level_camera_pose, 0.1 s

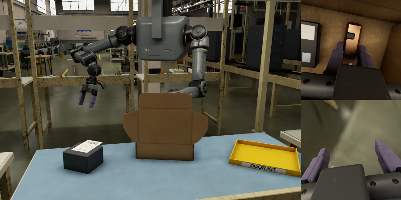R -381 382 1508, -23 94 -26, -74 0 67, 94. L 32 488 1119, -8 94 -34, -99 -5 9, 31. Base. Camera 513, 0 23 97, 100 0 0
R405595627477594474426500567094 L508622530492594466401495509031 B500500500

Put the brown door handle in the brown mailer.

L508622530492594466401495509047
